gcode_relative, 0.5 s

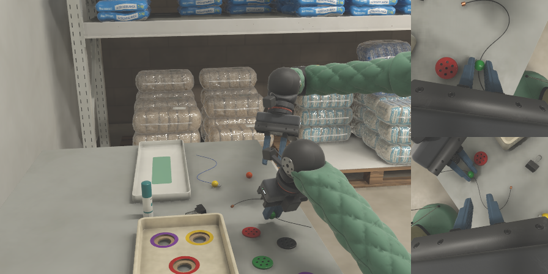R 618 -227 951, 31 42 -86, 84 -54 4, 26. L 653 -139 855, 7 -52 -85, -100 -8 -4, 19. Camera 1042 716 1370, -24 -91 -33, -97 26 -2

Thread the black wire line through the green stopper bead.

T1 G91 G1 X-0.4 Y-0.3 Z0.2
T2 G91 G1 X-1.0 Y-0.4 Z-14.2 A0.0 B1.0 C0.5 S0.0
